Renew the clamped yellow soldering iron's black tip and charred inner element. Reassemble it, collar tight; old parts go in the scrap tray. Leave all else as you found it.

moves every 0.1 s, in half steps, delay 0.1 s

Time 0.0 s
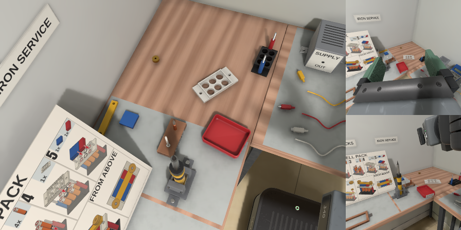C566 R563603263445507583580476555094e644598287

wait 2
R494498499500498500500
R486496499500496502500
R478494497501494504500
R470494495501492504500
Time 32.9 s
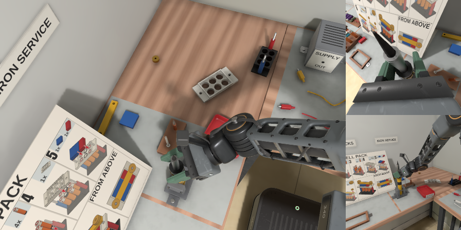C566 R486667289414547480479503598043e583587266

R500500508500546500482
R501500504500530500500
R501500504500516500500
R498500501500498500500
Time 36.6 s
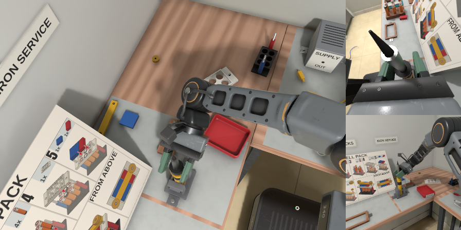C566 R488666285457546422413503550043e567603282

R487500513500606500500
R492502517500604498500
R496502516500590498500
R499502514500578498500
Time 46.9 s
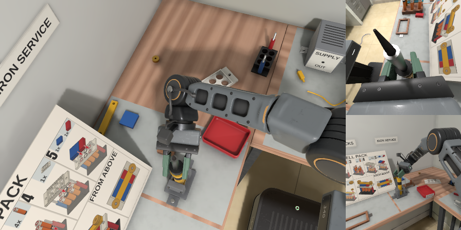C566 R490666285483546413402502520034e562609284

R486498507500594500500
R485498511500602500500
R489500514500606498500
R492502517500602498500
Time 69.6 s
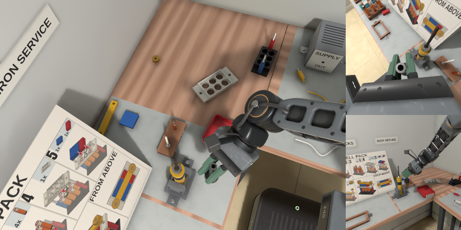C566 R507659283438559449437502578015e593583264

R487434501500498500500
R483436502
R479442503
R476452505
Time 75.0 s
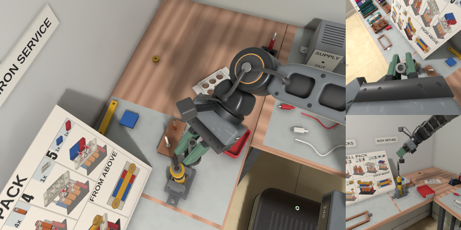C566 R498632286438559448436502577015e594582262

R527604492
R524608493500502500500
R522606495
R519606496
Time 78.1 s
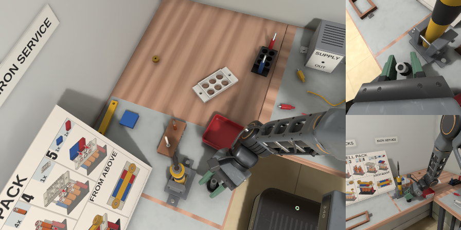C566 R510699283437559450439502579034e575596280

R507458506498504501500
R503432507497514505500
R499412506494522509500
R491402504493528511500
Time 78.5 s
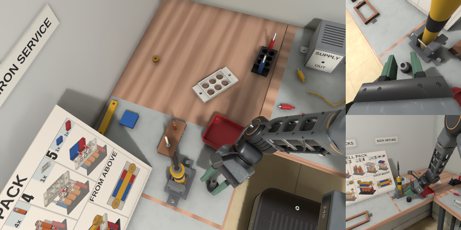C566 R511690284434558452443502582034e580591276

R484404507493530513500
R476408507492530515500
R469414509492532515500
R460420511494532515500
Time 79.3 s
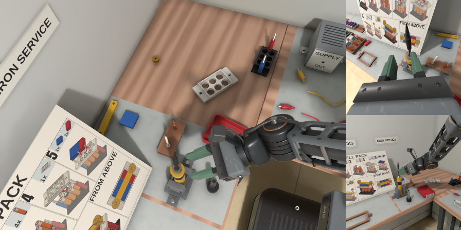C566 R498655288410540484484503599034e597581259

R449486509500514508500
R456502504
R469508501500502500500
R484506498500502500500
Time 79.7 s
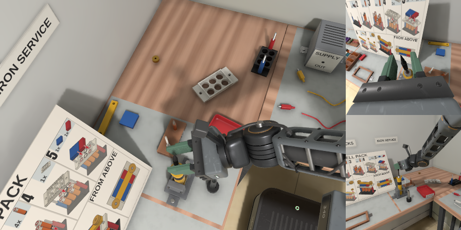C566 R487651290407535494494502600034e593582259

R496502499
hold
R502500500500500500466
R500500500
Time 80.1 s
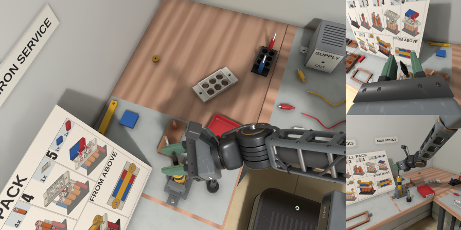C566 R485652290407535495495502600034e591583260

hold
hold
hold
hold
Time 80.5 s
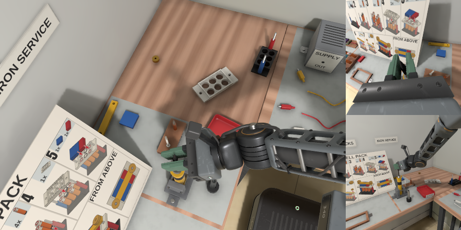C566 R485652290407535495495502600011e591583260

hold
hold
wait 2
R500480500
R500460500
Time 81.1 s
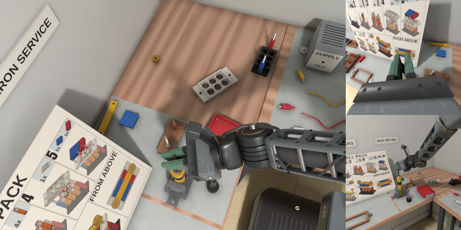C566 R485652290407535495495502600010e591583260

R504446501
R507450504500502498500
R522472509499506496500
R539502517500510492500
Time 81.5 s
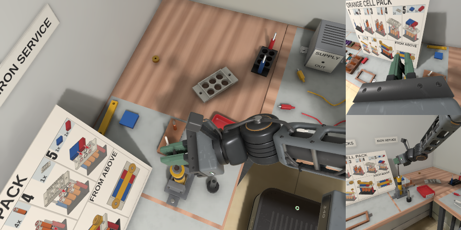C566 R486642290407536495496502600010e596581257

R553536529501514488500
R558560540500516484500
R561572547500518484500
R559578548498518483500
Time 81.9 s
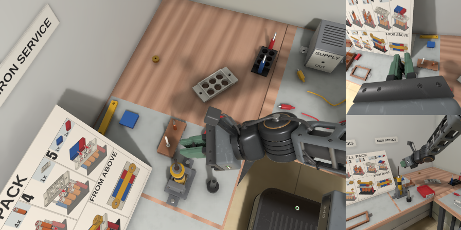C566 R498650297410544504506503600010e601580255

R556582550498518483500
R552582549498518483500
R552582549498516483500
R550582551497516485500
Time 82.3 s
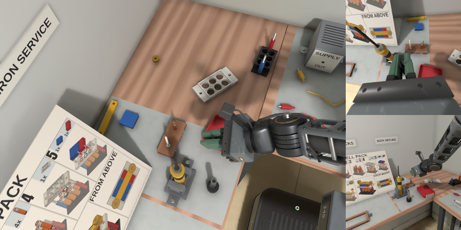C566 R509667307418555515519502598010e599581259

R550584551497518485500
R548582550497518485500
R548578548495516485500
R545574545495514487500
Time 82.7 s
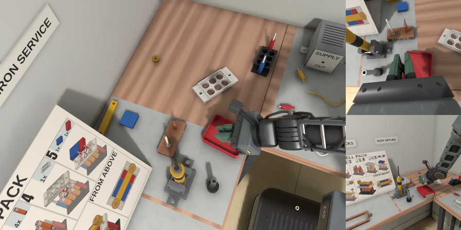C566 R520684317426564523531502595010e593584268

R533558534496512491500
R523540524499508494500
R511520513501504496500
hold
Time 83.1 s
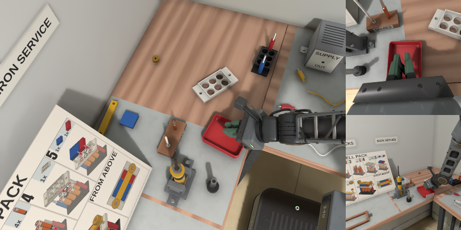C566 R527695324432569526538502593010e589588276

hold
hold
hold
R500512498
R500524498
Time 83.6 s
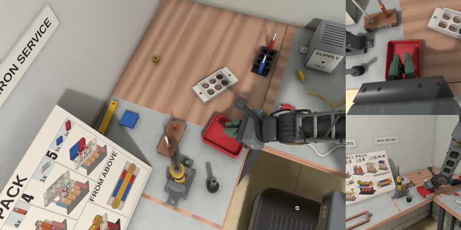C566 R527695324432569527538502592010e589588277

R499532498
R498530500
R500526500
R500520500500502500511
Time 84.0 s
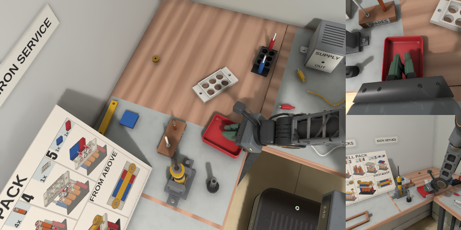C566 R526702324433569526538502593010e586591280

R500512500
hold
hold
hold
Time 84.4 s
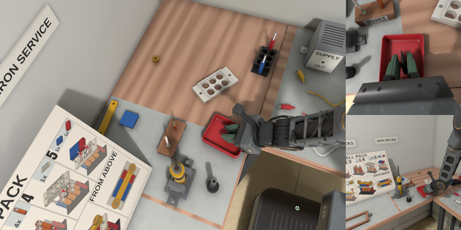C566 R526704324433569527539502592021e584593282

hold
hold
hold
hold
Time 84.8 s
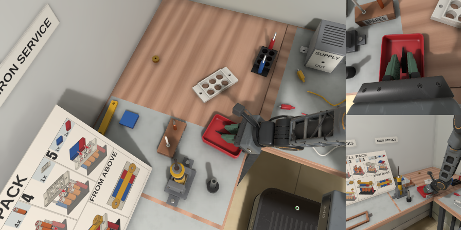C566 R527704324433569527539502592021e584593282

hold
hold
hold
hold
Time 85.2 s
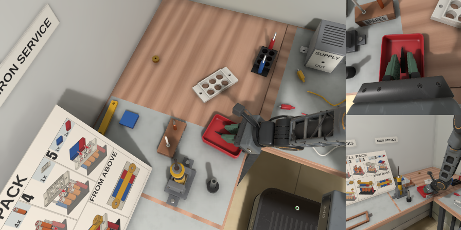C566 R527704324433569527539502592021e584593282

R500496498
R502478499
R499456494500498500515
R487436478500492502500
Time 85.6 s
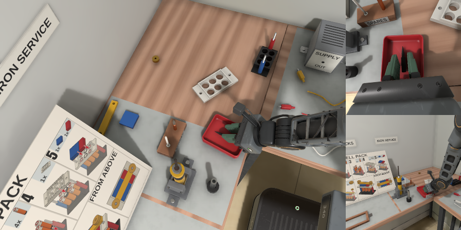C566 R527701323433569527539502592021e585592281

R471424458501486504500
R456422443501482504500
R448428432503478507500
R440430431503476507500
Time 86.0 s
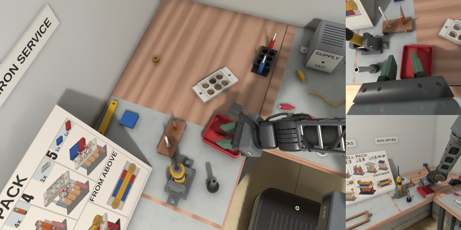C566 R520686314428567520529502596036e591585270

R438432430500476508500
R438430432500476508500
R435430436500474508500
R432432441500474508500
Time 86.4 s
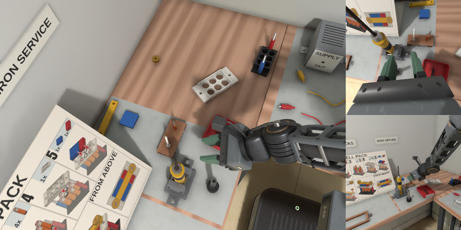C566 R507671300422562508512502599036e596582261

R430438449500478508500
R434458464499484506500
R439482478499488504500
R451506491
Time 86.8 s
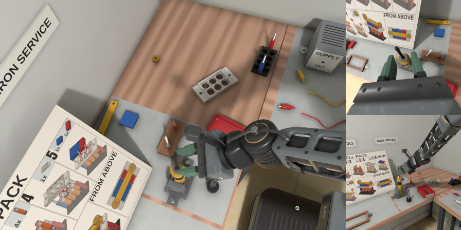C566 R493660291419559497498502600036e595582258

R462518497
R480514499
hold
hold
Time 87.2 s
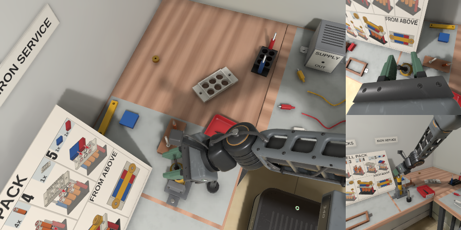C566 R486663290419558495496502600036e588584261

hold
R498498500500498510500
R498498500497498520500
R498496501498500524500
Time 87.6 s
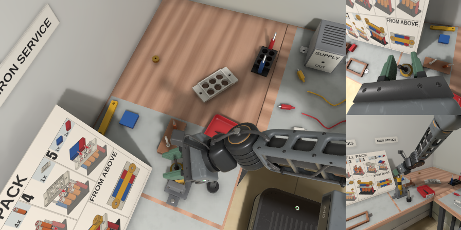C566 R486663290416555495495502600036e588584261

R498496501498500526500
R498494500498500524500
R500496502499500520464
R500496502501500515500
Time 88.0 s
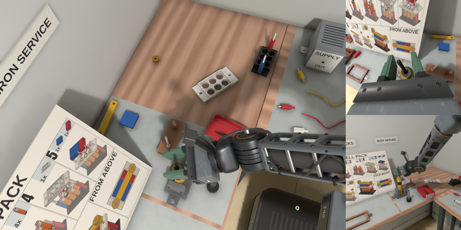C566 R486662290408539494495503600036e587585262

R500500500
hold
hold
hold
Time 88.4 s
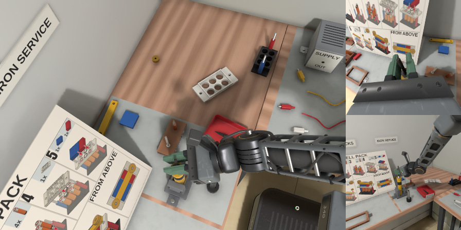C566 R486662290406535494495502600011e586585263

hold
hold
hold
R500490500
R500480500
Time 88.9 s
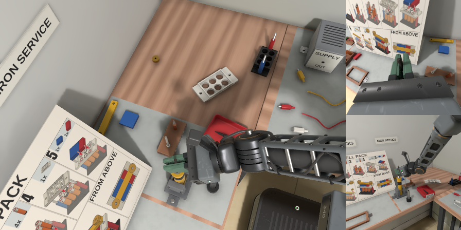C566 R486662290407535494495502600005e586585263

R500464500
R500450500
R502450500
R504468501
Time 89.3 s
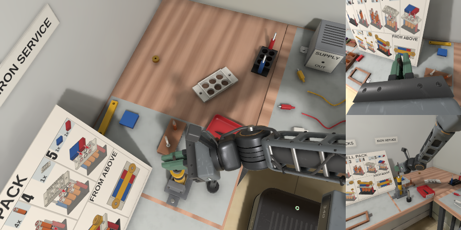C566 R485654290406535494495502600005e589584261

R510492509499504496500
R523516518500508492500
R542538530501512488500
R554554541500514484500
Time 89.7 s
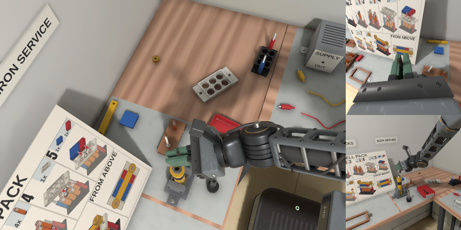C566 R489654292408538498498502600005e592582260

R563564547498516481500
R565570548498518481500
R566572550499518479500
R566572550499518479500
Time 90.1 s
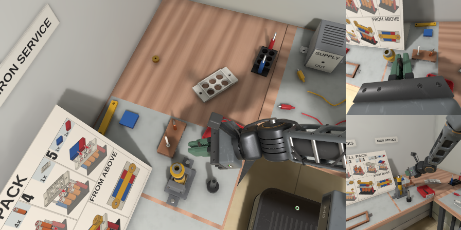C566 R502667302414550508511503599005e594582262

R567570548497518479500
R567570548496518481500
R565568546496518481500
R559564545496518483500
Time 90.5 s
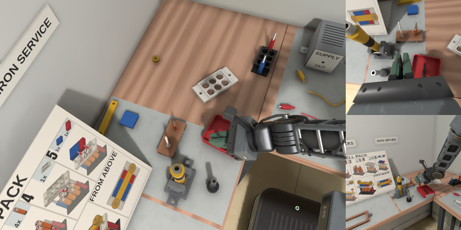C566 R516682312423562517523503597005e593584267

R546548533497514487500
R531534524498508489500
R518516512499504494500
hold
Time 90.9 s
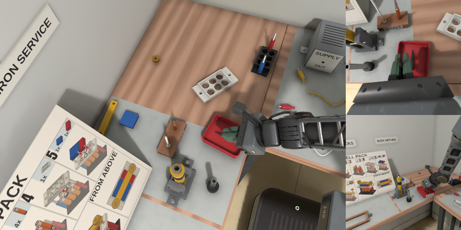C566 R525691318431569521531502595005e591586272

hold
hold
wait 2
R498514500
R498526500
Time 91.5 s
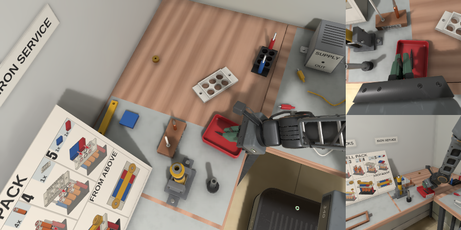C566 R525691319431569522532502595005e591586272

R498532501
R500530502
R502526500
R500520500500500500517
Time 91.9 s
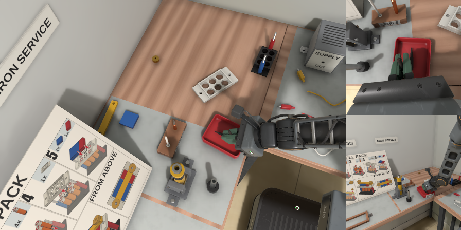C566 R525697319431569522532502595005e587589276

R500512498
hold
hold
hold
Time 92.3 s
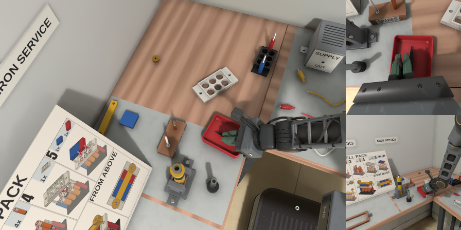C566 R525700318431569522532502595007e586590278

hold
hold
hold
hold
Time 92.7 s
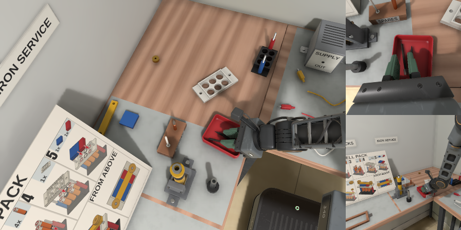C566 R525700318431569522532502595022e586590278

R502484500
R500466500500500500513
R488450499500496502500
R468450497501492502500
